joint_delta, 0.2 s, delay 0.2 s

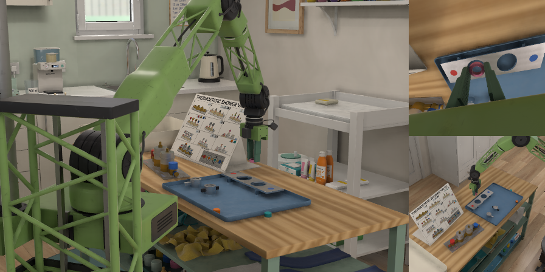R joints 7 53 90 0 38 30, 948 -107 87, 0 0 -100, -59 -81 0, 29. Torso joints 726. Base. Camera -1147 -697 628, 92 34 -20, 35 -94 0

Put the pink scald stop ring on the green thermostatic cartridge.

R430503459499538500492 B500500500
